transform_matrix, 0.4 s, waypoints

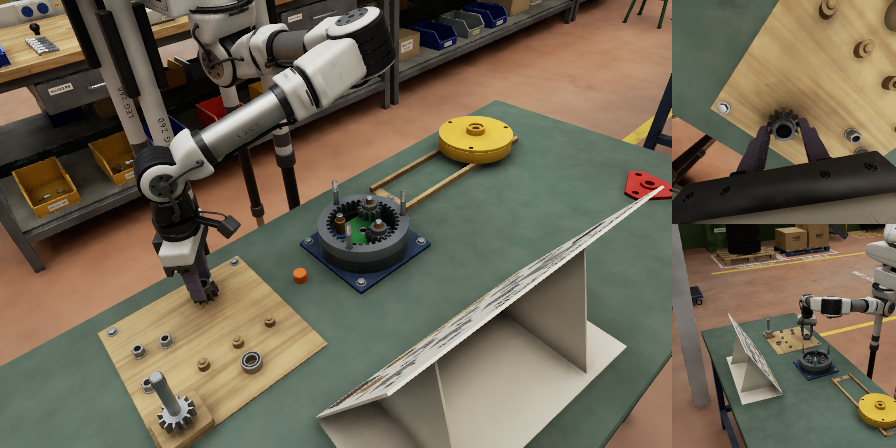R 532 -294 31, 0 0 -100, 79 -61 0, 41. Base. Camera 1132 -438 591, -62 46 -63, 64 76 -8
matrix: 0.609 0.793 0.000 0.532 0.793 -0.609 -0.003 -0.294 -0.003 0.002 -1.000 0.031; gripper: 0.041
base: 0.000 0.000 0.000

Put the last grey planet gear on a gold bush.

matrix: 0.609 0.793 0.000 0.532 0.793 -0.609 -0.003 -0.294 -0.002 0.002 -1.000 0.031; gripper: 0.019
